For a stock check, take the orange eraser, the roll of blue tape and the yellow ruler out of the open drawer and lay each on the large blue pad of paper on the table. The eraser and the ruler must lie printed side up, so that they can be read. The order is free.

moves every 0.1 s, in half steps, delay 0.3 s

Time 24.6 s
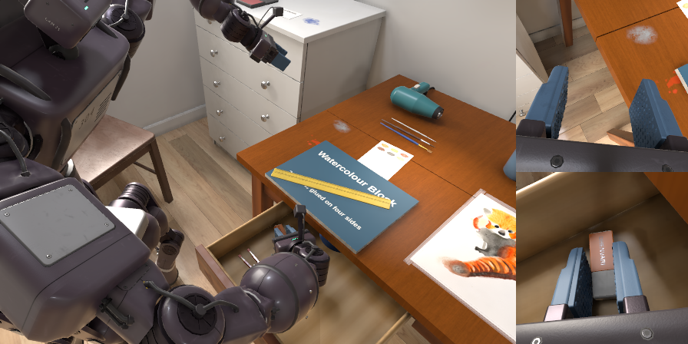C543 R518681391472547584595500532021e476617301 L523615503580560507509500400056e430542548

R502438500
R500430500
R500426500
R500424500e507448480
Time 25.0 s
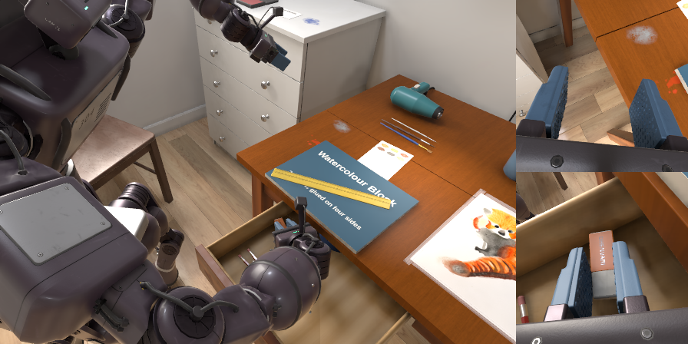C543 R518672391472547584595500532021e476611297 L523614503580560507509500400056e429542548

R504426500
R508432498500504500500
R516444497500512500500
R526456495500518500500
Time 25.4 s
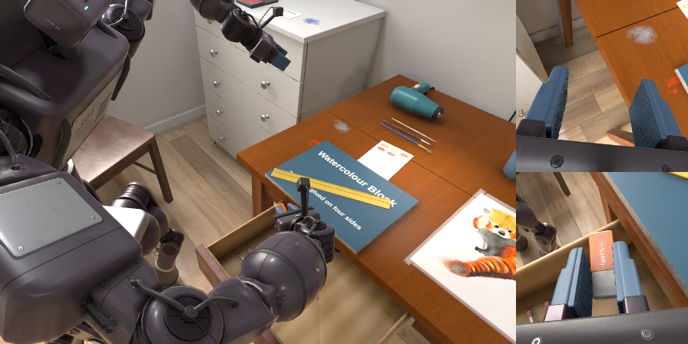C543 R518656391472547584595500532021e478601293 L523614503580560507509500400056e429542548

R540470492500526500500
R549482491502532500500
R557490489502538500500
R559492487500540500500
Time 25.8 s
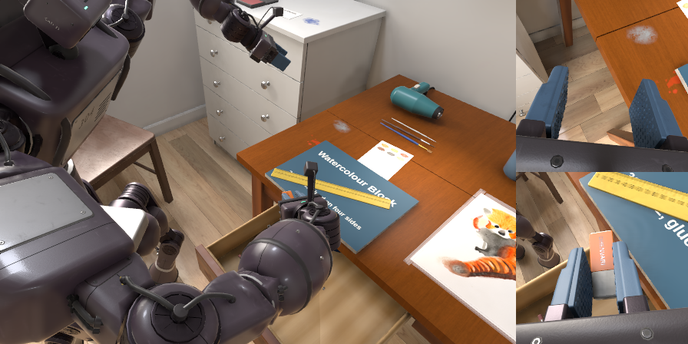C543 R524646390483547586598500520021e477595290 L523614503580560507509500400056e430542548

R559492487498540500500e502480496
R559492487500540500500e504476498
R559494487500540500500e506478500
R557496485500540500500
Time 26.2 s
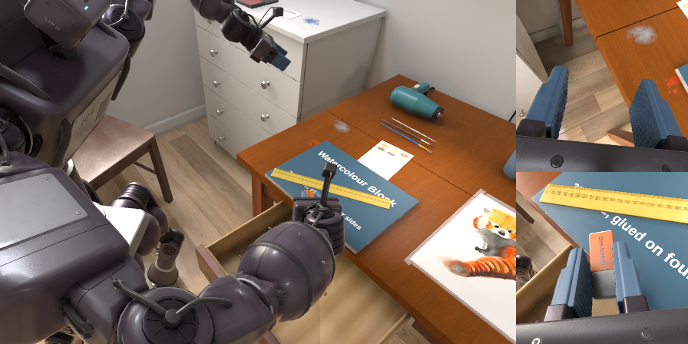C543 R536644388507547588600500492021e476593288 L523614503580560507509500400056e429542548

R553496487498540500500
R545500490498540498500
R536506496500538498500
R528516500500538500500
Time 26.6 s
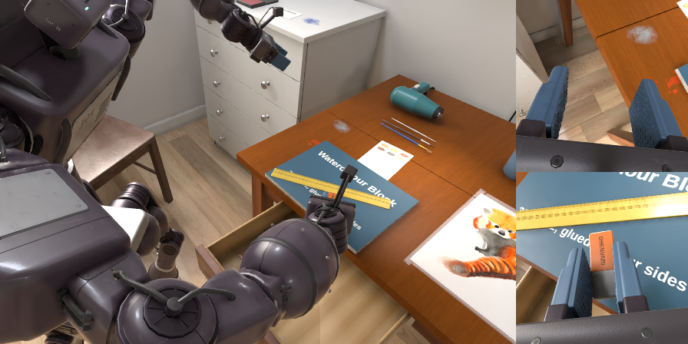C543 R548643385532547582593501464021e478588289 L523614503580560507509500400056e429542548

R524520503500540500500
R518520505500540500500
R514520503498536500500
R512518501498530500500
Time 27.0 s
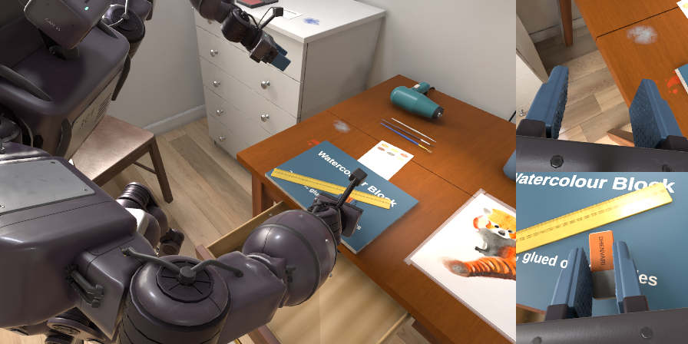C543 R554646385554546571580500439021e482582294 L523615503580560507509500400056e430542548

R508512500498522500500
R504508500500514500500
hold
hold
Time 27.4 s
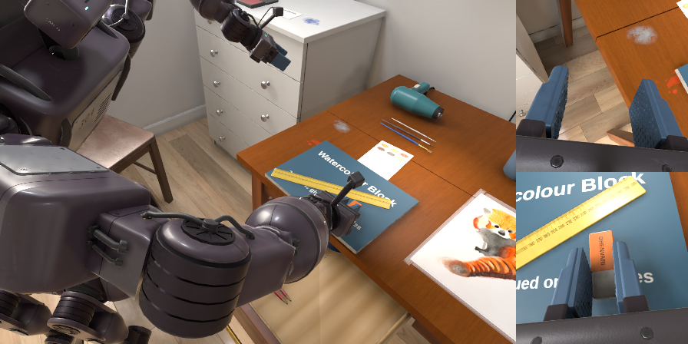C543 R557649385568547557564500423021e487577301 L523615503580560507509500400056e430542548

hold
R500500500
R500504500
R502508502
R500510502
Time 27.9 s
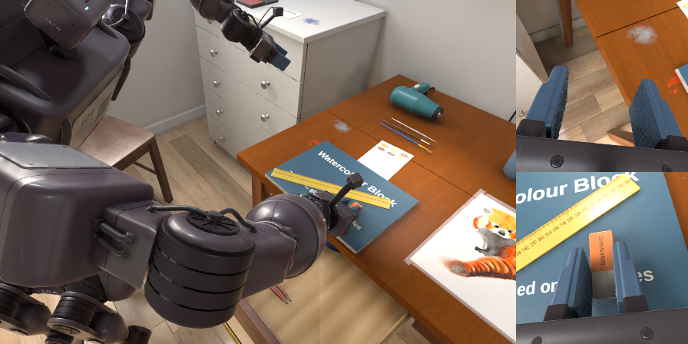C543 R557650385569547555562500422021e487577302 L523614503580560507509500400056e429542548

R500510500500502500500
R500512498
R500512500
R500500500
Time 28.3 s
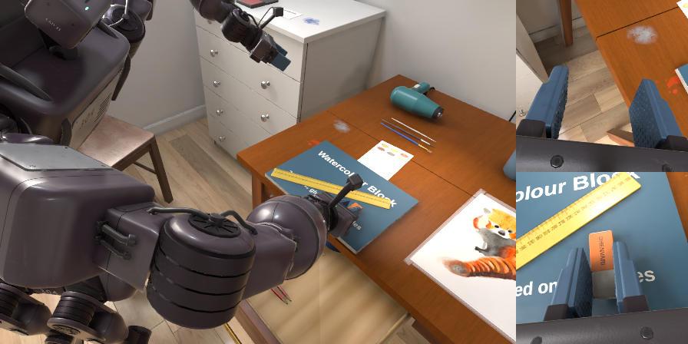C543 R557652385569547555562500422021e487578302 L523614503580560507509500400056e429542548

hold
hold
hold
hold
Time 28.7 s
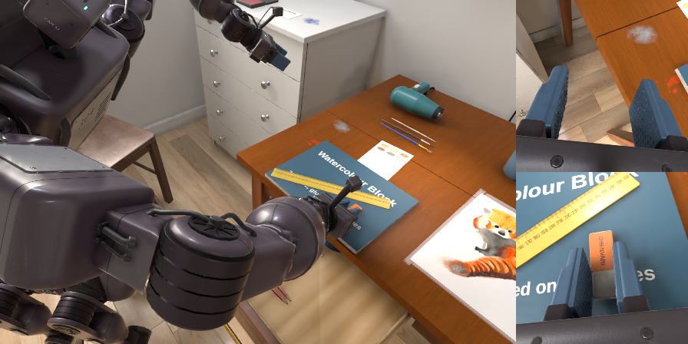C543 R557652385570546555562500421021e487579302 L523615503579560507509500400056e430542548

hold
R500500500500500500525
hold
hold
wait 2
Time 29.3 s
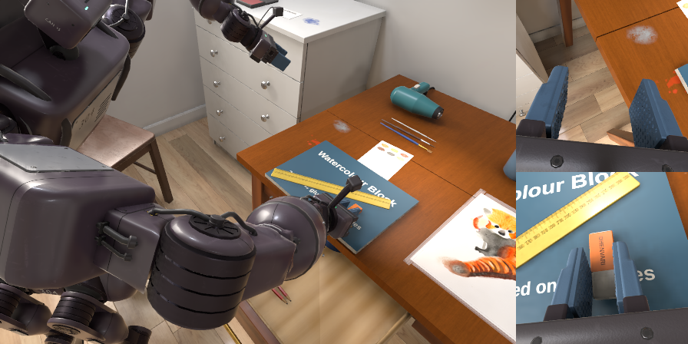C543 R557652385570546555562500421021e487579302 L523614503580560507509500400056e429542548

hold
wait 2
Re504488506
Re509474517
Re513464527
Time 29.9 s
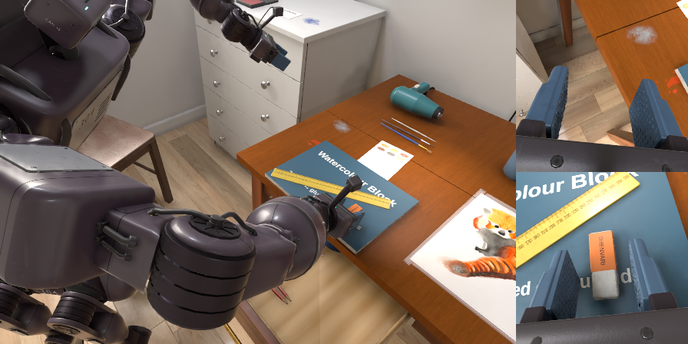C543 R557652385570547555562500421046e487579302 L523614503580560507509500400056e429542548

Re512462531
Re512462533
Re514462537
Re514460541
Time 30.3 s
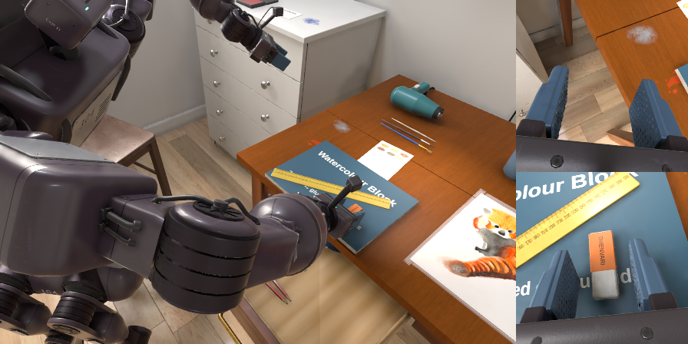C543 R557652385570546555562500421046e489572307 L523614503580560507509500400056e429542548

R500500500e510466537
Re505480522
hold
hold
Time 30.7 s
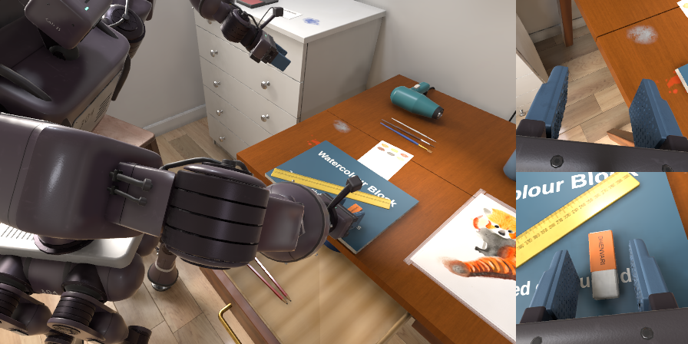C543 R557652385570546555562500421046e492565314 L523615503580560507509500400056e429542548

hold
hold
R496492496498500500500
R492484494498498500500e493490482
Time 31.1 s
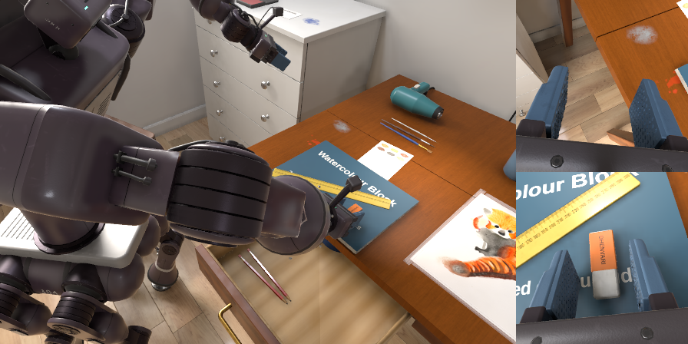C543 R557652385570547555562500421046e492564315 L523615503580560507509500400056e430542548

R487470489498498498500e486486465
R479462485498498496500e480482457
R473450481496498496500e476470455
R469450478496496494500e476462461
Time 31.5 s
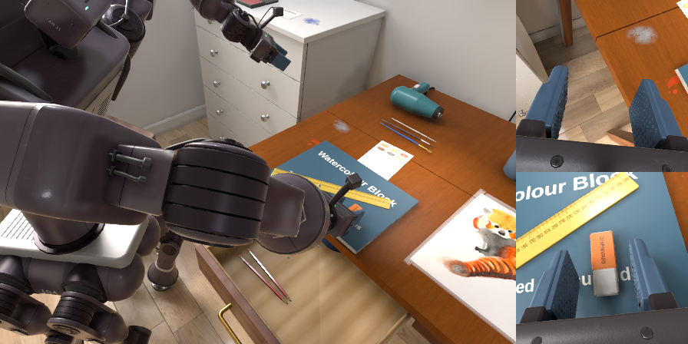C543 R555649384569547555562499422046e491562312 L523615503580560507509500400056e429542548

R463470480496496494500e480472469
R459500484496496496500e484502467
R453536487496496496500e490538465
R447566489496496494500e497558476
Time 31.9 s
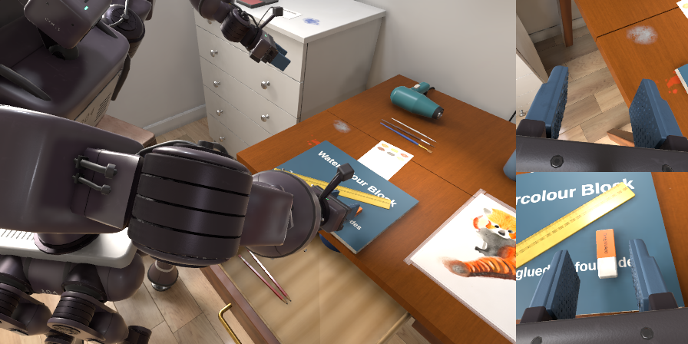C543 R549640380570545555564494423046e486556304 L523614503580560507509500400056e429542548

R442584491498498494500
R442588495498498494500e495588480
R448590495496496494500e495592484
R458586498496496494500
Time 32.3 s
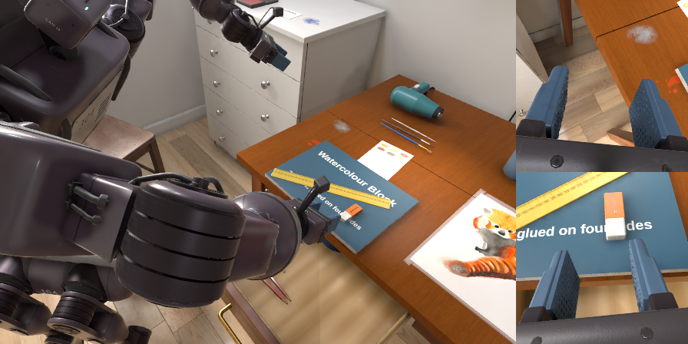C543 R538651377571544555565490425046e485566299 L523615503580560507509500400056e430542548

R477568509496496494500
R495552516496498494500
R513534521496498496500
R521524521498498498500
